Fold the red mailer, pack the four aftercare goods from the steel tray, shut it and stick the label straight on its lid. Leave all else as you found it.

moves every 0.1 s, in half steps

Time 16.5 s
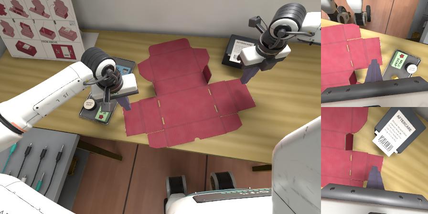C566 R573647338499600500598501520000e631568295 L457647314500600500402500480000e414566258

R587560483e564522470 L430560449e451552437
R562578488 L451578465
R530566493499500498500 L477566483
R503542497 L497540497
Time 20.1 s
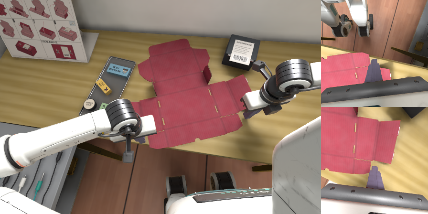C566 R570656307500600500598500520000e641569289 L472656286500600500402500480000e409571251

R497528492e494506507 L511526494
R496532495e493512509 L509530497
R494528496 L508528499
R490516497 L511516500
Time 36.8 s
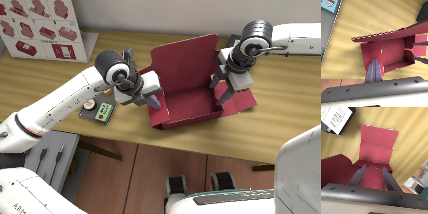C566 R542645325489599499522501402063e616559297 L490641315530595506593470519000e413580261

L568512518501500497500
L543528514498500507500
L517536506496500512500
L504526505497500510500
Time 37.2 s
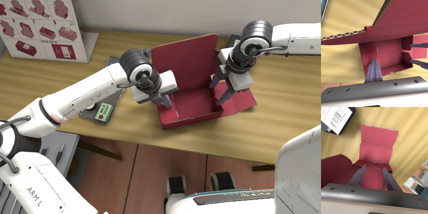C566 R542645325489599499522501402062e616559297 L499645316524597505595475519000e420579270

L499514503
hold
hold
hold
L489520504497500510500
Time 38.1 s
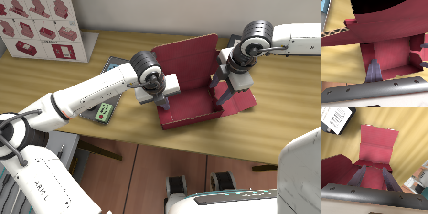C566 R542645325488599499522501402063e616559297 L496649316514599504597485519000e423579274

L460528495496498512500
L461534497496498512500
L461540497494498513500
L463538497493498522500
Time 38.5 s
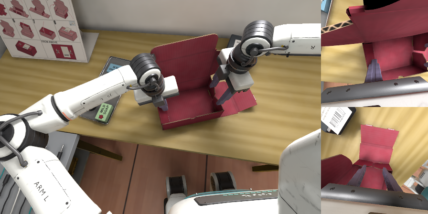C566 R542645325488599499522501402062e616559297 L494651316513599503597487519000e423579274

L458540496491498533500
L458542496491498529500
L461546497
L463552497
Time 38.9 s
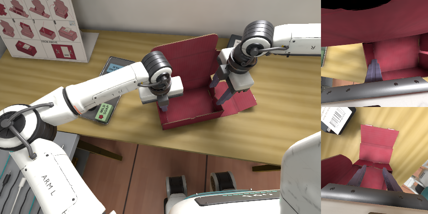C566 R542645325488599499522502402062e616559297 L493652316501600501598499519000e428578278

L463558497496498508500
L463560497
hold
L462552495
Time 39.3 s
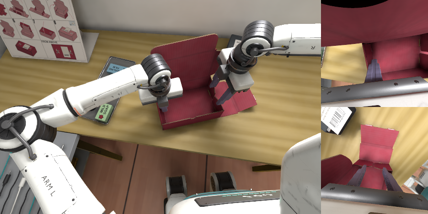C566 R542645325488599499522502402062e616559297 L493654316502600502598498519000e427579277

hold
hold
L464548494
L464552496
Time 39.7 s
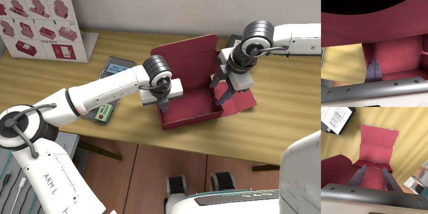C566 R542645325488599499522501402062e616559297 L493655316501600502598499519000e428579278

L464548494e492510495
L464540494495498504500
hold
hold
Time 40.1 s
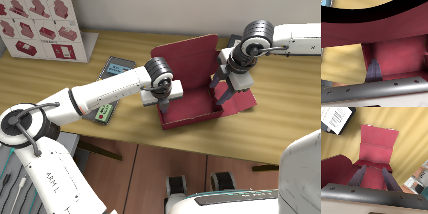C566 R542645325488599499522501402062e616559297 L493657316499600501598500519000e428579279

hold
hold
hold
hold
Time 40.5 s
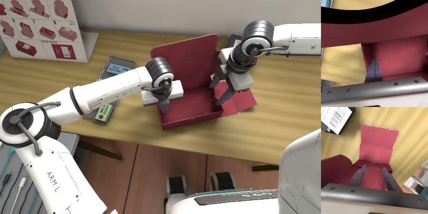C566 R542645325488599499522501402062e616559297 L493658316498600501598501519000e429579279

hold
hold
hold
hold
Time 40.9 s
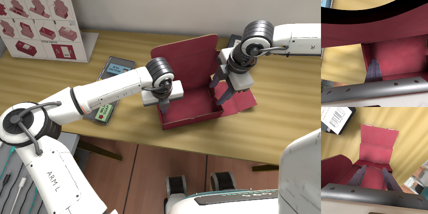C566 R542645325488599499522501402062e616559297 L493658316498600501598502519000e429579279

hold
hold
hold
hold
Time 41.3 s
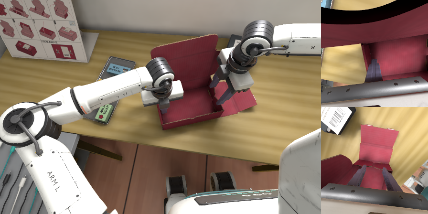C566 R542645325488599499522501402062e616559297 L493658316498600501598502519000e429579279

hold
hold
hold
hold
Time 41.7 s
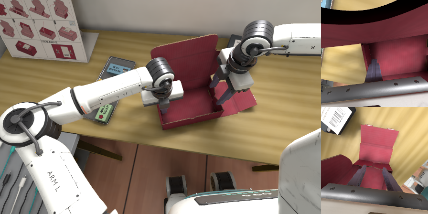C566 R542645325488599499522501402062e616559297 L493658316498600501598502519000e429579279

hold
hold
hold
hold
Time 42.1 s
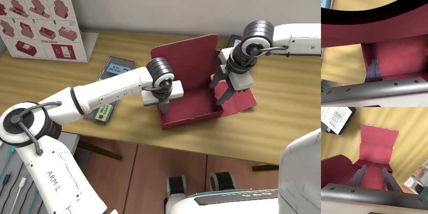C566 R542645325488599499522501402062e616559297 L493658316498600501598502519000e429579279

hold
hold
L489512500497498497500
L505498502498498494500
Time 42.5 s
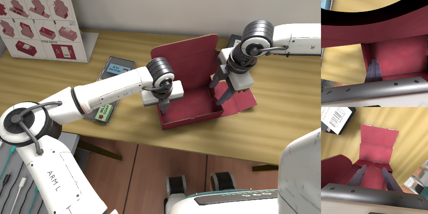C566 R542645325488599499522501402062e616559297 L493658316497600500598502520000e430579280

L510476503501500491500
L503458503502500489500
L490470502502500487500
R503534501 L481494501502500487500
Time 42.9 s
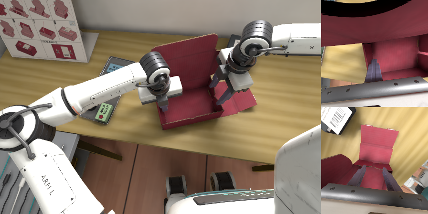C566 R542645325489599499522501402063e616559297 L493652316505600502598495520000e426578276

L480512499500500494500
R501534502 L478522499498500505500
L476526498495500517500
R503534501 L471528498493498522500
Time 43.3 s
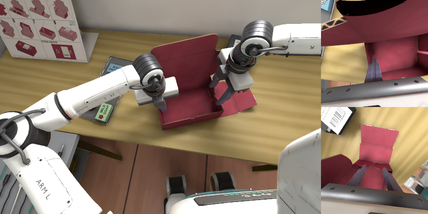C566 R542645325489599499522501402062e616559297 L492652316506600502598494519000e425579275

L474526499494498517500
hold
hold
hold
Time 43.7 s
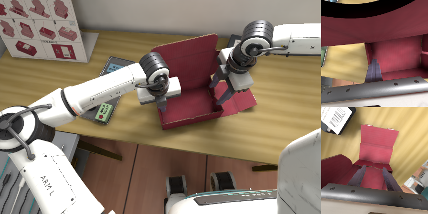C566 R542645325488599499522501402062e616559297 L492653316501600501598499520000e427578277

hold
L480532499498500505500
L483540500499500503500
L483546500496500501500
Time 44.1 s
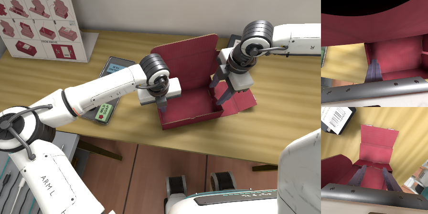C566 R542645325488599499522501402062e616559297 L492654316502600502598498520000e426579277

L485550499496500501500
L485550499
L485546499498500501500
hold
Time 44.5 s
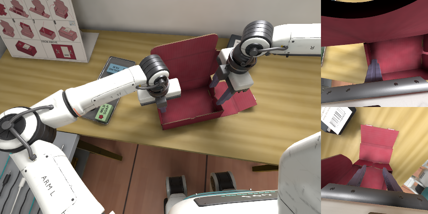C566 R542645325488599499522501402062e616559297 L492655316502600501598498520000e426579277

hold
L480528499498500505500
L476514498496500508500
L473512497497500510500e497492497
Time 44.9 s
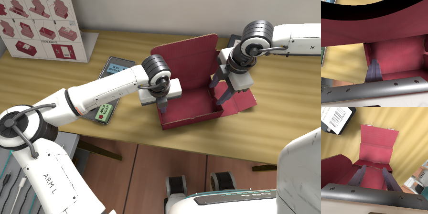C566 R542645325488599499522501402062e616559297 L492655316500600501598500520000e428579278

L471514498497500510500e503492501
L473524497
L474534499
L473536497
